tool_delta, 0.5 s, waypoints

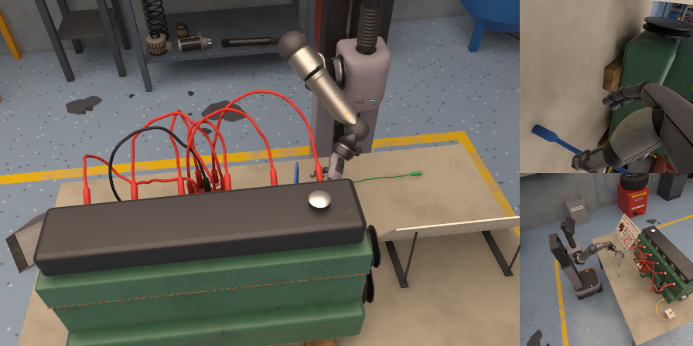R 123 1013 908, -75 66 4, 7 14 -99, 71, tips 13 -2 104, 20 80 105, 5 84 105, -8 34 55. Base. Camera 1102, -3 72 69, 100 4 0

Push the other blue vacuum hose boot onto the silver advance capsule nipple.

R517491501498505499459t500522500i500483500m500477500r500500500 B500500500
